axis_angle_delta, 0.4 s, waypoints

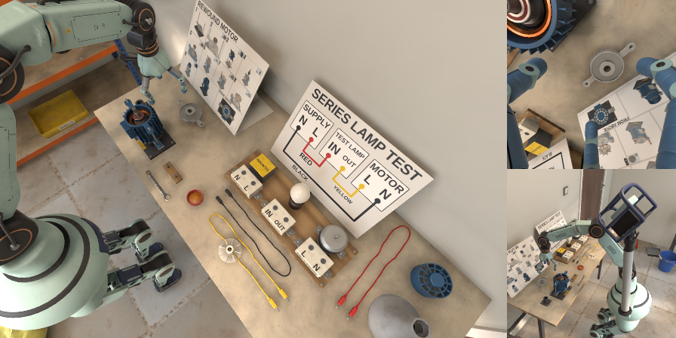R 503 182 188, -1 -1 -100, 96 27 -1, 107, tips 0 -61 147, 54 31 147, -53 31 147. Base. Camera 328 -475 865, 28 33 -90, 76 -65 0

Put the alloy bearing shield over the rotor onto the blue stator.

position: 5.3 0.0 -9.0; rotation: 0.00 -0.05 -1.00 15.7; gripper: 10.8; thumb: 0.0 -0.1 0.0; index: 0.0 0.0 0.0; middle: 0.0 0.0 0.0
